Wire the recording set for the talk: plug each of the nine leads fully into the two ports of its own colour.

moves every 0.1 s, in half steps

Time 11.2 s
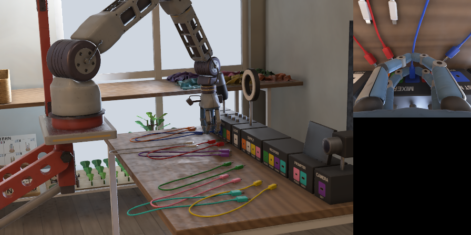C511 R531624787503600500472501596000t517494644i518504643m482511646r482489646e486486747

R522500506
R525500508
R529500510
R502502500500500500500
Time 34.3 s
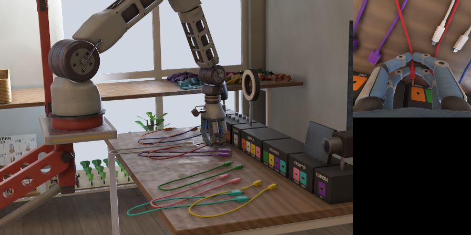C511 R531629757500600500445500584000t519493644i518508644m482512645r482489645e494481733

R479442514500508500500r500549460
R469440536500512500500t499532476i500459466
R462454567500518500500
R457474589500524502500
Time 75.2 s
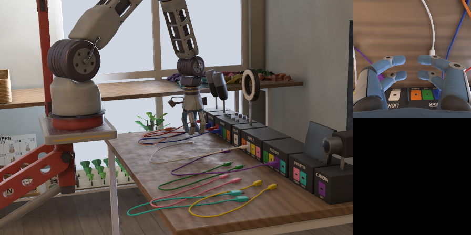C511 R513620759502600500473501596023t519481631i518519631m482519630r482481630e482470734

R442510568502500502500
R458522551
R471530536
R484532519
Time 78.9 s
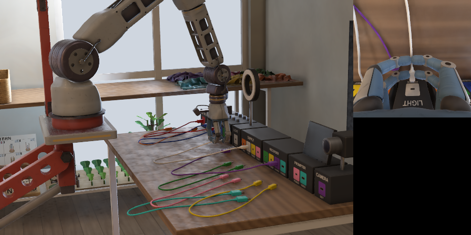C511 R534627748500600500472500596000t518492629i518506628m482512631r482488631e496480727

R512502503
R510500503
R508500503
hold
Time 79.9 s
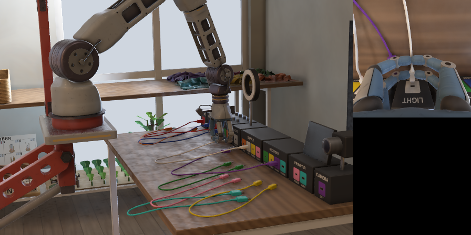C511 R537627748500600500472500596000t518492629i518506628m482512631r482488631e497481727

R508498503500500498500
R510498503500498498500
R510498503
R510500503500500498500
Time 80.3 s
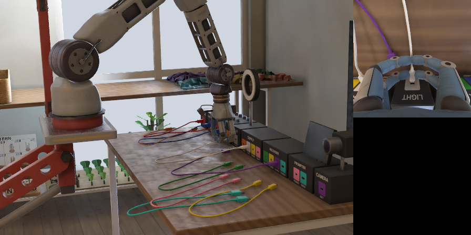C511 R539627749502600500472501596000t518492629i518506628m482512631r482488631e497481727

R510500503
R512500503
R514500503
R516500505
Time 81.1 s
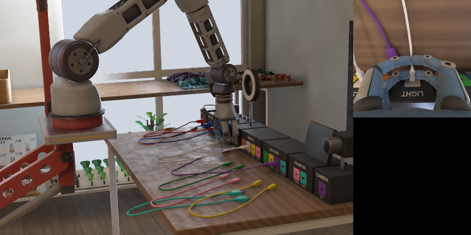C511 R542627749502600500472501596000t518492629i518506628m482512631r482488631e498482727

R523500508
R500500500500500500500
Rm500466471
hold
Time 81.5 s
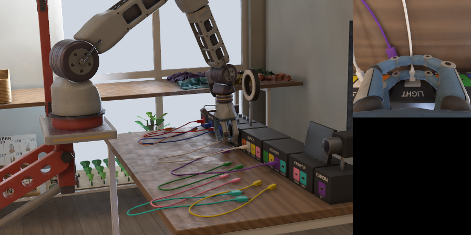C511 R542627749502600499472501596000t518492629i518506628m482511631r482489631e498482727

hold
hold
hold
R504498502502500498500
Rt501516488i500477481m500471477r500529477
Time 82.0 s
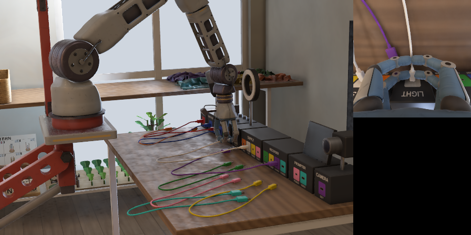C511 R542627749502600499472501596000t518492629i518506628m482511631r482488631e498482727

Rt501504496i500492494m500487491r500514491
R502498500t500493501i500508501m500503499r500498499
Rt500491502i500512502m500506500r500494500
R500498500t500490502i500514503m500507500r500494500
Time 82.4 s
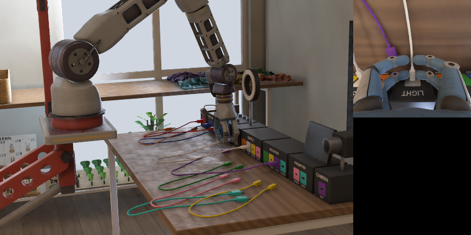C511 R542627750503600500472501596011t518485630i518513629m482515630r482485631e498482727

Rt500495501i500508502r500494500
Rt500499500i500502501m500502500r500498500
hold
Ri500499500m500499500r500501500
hold
R494492500r500501500
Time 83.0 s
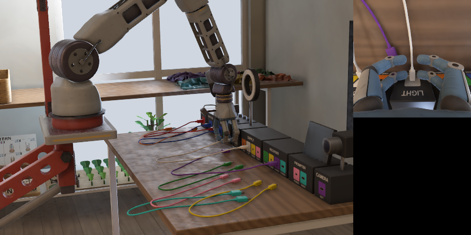C511 R542627749502600500472501596018t519483631i518517631m482518631r482482631e498482727

R486478497
R474460494500500502500
R467448489502500502500
R463444489502500502500
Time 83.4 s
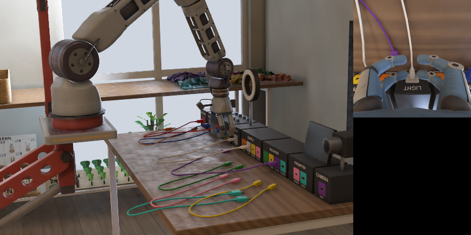C511 R538622749502600500472500596018t519483631i518517631m482517631r482483631e494475725

R467448489502502502500
R476464494
R488482497500500502500
hold
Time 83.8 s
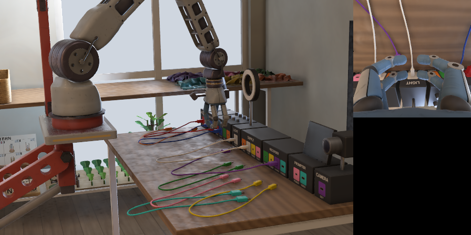C511 R532612747501600501473499596018t519483631i518517631m482517631r482483631e489468722

hold
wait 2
Rt500498502i500502502m500502502r500498502
Rt500486511i500514511m500514511r500486511
Rt500467517i500535517m500534517r500465517
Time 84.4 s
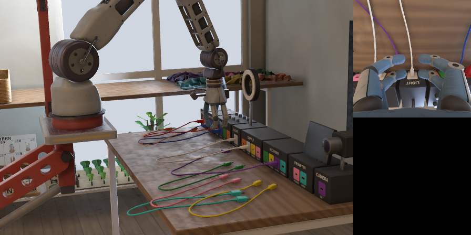C511 R532612747500600501472499596024t519480634i518520634m482520634r482480634e489468722

Rt500454514i500545514m500544514r500455514
Rt500460506i500540506m500540506r500460506
Rt500473499i500528499m500528499r500472499
Ri500514498m500515498r500486498
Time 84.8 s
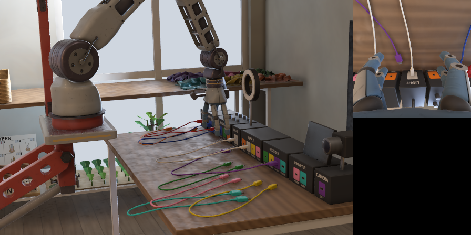C511 R532612747500600501472499596120t519431648i518568648m482567648r482432648e489468722

hold
hold
R503500484t500508500i500497500m500496500r500503500
R505500468t500512500i500493500m500492500r500507500
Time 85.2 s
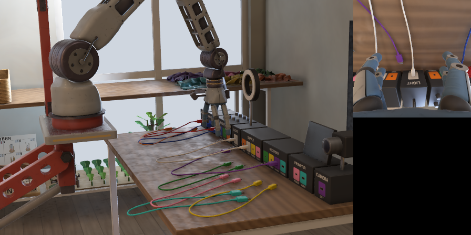C511 R533612745500600501472499596125t519430647i518572647m482572647r482428647e489468722

R506500450t500513500i500490500m500489500r500510500
R507500442t500509500i500490500m500489500r500511500
R509500435500494500500t500506500i500490500m500489500r500511500
R510500433500488500500t500504500i500490500m500489500r500511500
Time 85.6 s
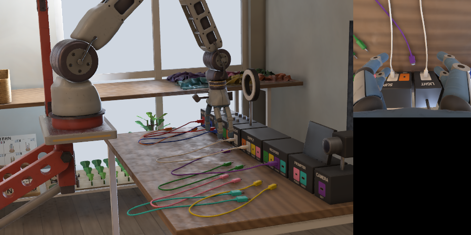C511 R534612733500600501470499595101t519443647i518559647m482558647r482442647e491467715

R510502431498484500500t500504500i500490500m500489500r500511500
R510500431498482500500t500505500i500490500m500488500r500511500
R510500431500482500500t500506500i500489500m500488500r500511500
R510500431500482500500t500507500i500489500m500488500r500511500
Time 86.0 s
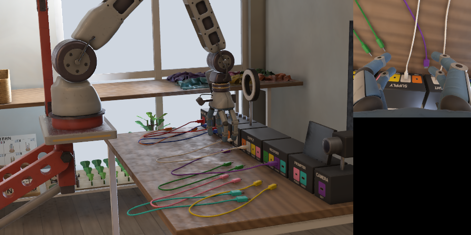C511 R536612719500600502459499591082t519449647i518547647m482544647r482454647e493466707

R512500431500482500500t500508500i500489500m500488500r500512500
R510500431498482500500t500508500i500489500m500488500r500512500
R510500431498484500500t500508500i500489500m500488500r500512500
R510500433498484500500t500508500i500488500m500488500r500512500
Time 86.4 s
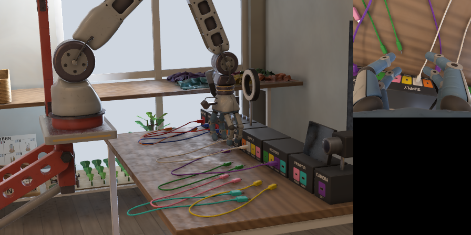C511 R538613707500600501449499586063t519457647i518536647m482533647r482466647e494465698

R510500431500484500500t500509500i500488500m500488500r500512500
R510500431500482500500t500510500i500488500m500493500r500511500
R512504431500482500500t500511500i500494500m500495500r500506500
R511508435498484500500t500511500i500494500m500496500r500505500
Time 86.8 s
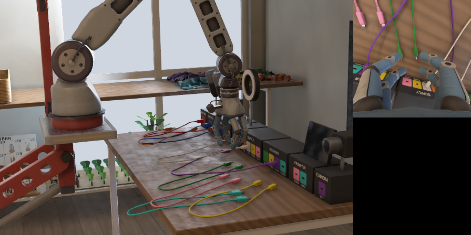C511 R540613692500600502438499578036t519470647i518523647m482522647r482479647e496466689

R509520439498488500500t500511500i500496500
R508528448500492498500t500504499i500491498m500493498r500508498
R505538464t500516494i500475490m500476490r500524490
R504538480t500502500i500500499m500501500r500499500
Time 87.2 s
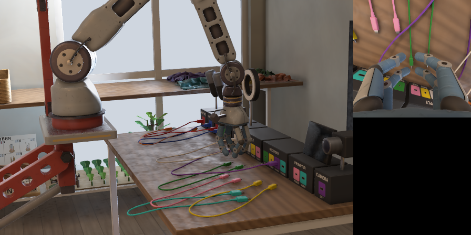C511 R541618683500600502434499575018t519480646i518513645m482513645r482488645e500469683

R500534494t500506498i500494498m500495498r500505498
R500522498498500500500t500496503i500513504m500512504r500488504
R500512500r500492502
R500504500t500497502
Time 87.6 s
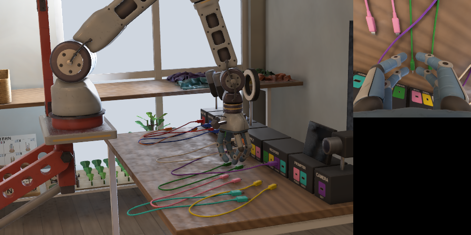C511 R542623682500600501434499575019t519482646i518517646m482517646r482483646e503473682

Ri500504501
hold
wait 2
R498512500
R498524500t500502500i500499501m500499501r500501501
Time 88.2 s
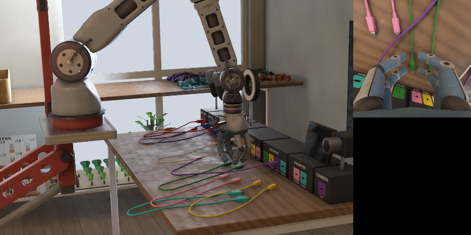C511 R541624682500600501434500575022t519481647i518519646m482519646r482481646e503473682

R498530500t500505500i500496501m500496501r500504501
R498528500t500505500i500496500m500496500r500505500
R500520500t500505500i500494500m500494500r500506500
R500512500t500505500i500494500m500494500r500506500
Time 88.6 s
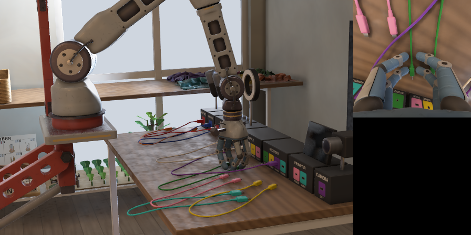C511 R541629682500600501434499575014t519486647i518516647m482516647r482484647e506477682

R500506500i500495500m500495500r500505500
Rt500508497i500488495m500488495r500513495
Rt500514492i500479489m500478488r500523488
Rt500499500i500500501m500497499r500503499
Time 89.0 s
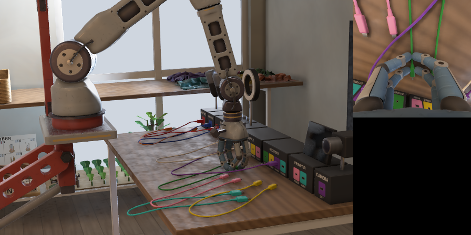C511 R541630682500600501434500575000t519493645i518507645m482512646r482489646e507478682

Rt500497502
R500494500500502500500t500506498i500490496m500485494r500515494
R500482502500506502500t500522488i500470481m500466480r500534480
R502472504500516500500t500533476i500456463m500452461r500548461
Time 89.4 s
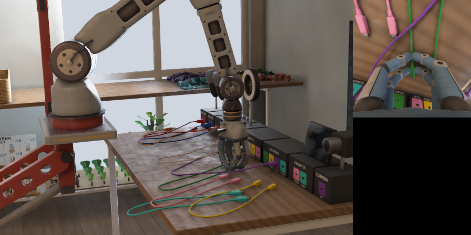C511 R541628682500600501435499576000t519493645i518506645m482511646r482489647e506477682

R505470506500526500500t500534474i500455460m500450457r500550457
R511474507500534500500m500451458
R519482510500536500500t500532476i500458463
R525490512500536500500i500458462
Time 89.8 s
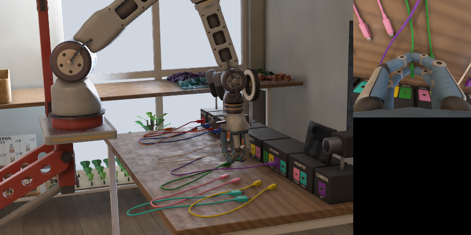C511 R543623683501600501453500588000t518495644i518504644m482510646r482489646e503474684

R527496512500536500500
R527500510500530500500
R525504508500518500500
R522506506
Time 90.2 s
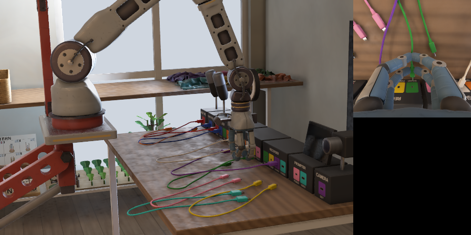C511 R549623686500600500472500596000t518495644i518504644m482510646r482489646e505475685

R518504505
R512500503
R510500503
R508500503
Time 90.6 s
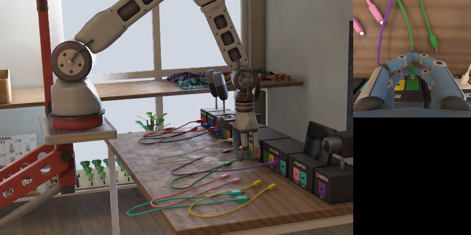C511 R551623686501600500472500596000t518495644i518504644m482510646r482489646e506477686

R506500502
hold
hold
hold
R502500500502502498500
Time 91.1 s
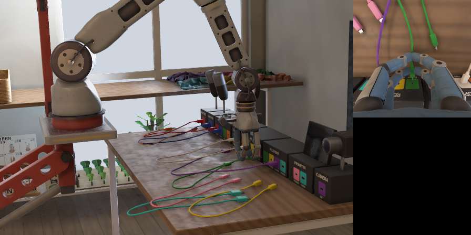C511 R552623687501600500472500596000t518495644i518504644m482510646r482489646e506477686

R506502500502502496500
R508502501502502494500
R510502503500502494500
R510502503500502494500
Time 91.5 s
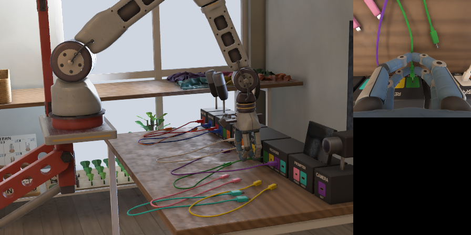C511 R554624687504600502473499596000t518495644i518504644m482510646r482489646e506477685

R512502505
R510500503
R512498503
R512500503
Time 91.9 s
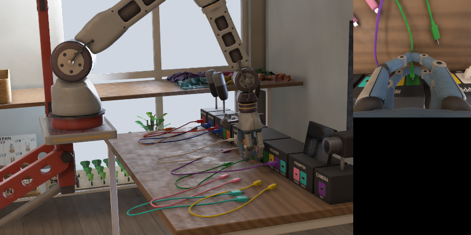C511 R556624687505600502474500596000t519495644i518504644m482510646r482489646e507478686

R514500505
R514500505
R516498503
R518500503
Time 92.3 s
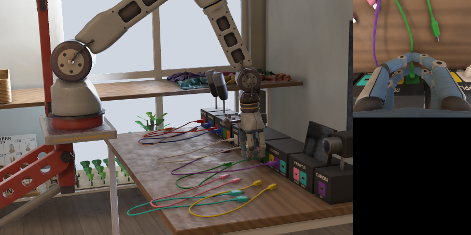C511 R557624688505600502474500596000t519495644i518504644m482510646r482489646e507478686

R522498506
R522500506
R522500506m500452459
R524500506
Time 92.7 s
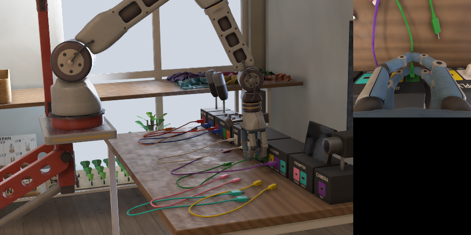C511 R559624688504600502474500596000t519495644i518504644m482510645r482489646e508479686

R530500506
R502502500500500500500
R500500500500500498500
hold
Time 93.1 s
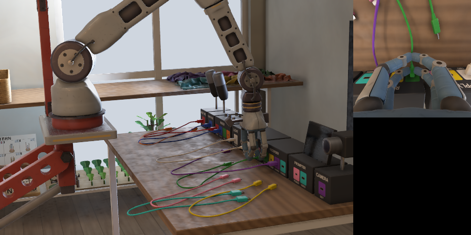C511 R558624688504600502474500597000t519495644i518504644m482510645r482489646e508479686

hold
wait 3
R500500500500500498500t500528480i500462469m500456466r500546464
Rt500513492i500481487m500474485r500527484
Rt500495501i500505501m500499499r500503498
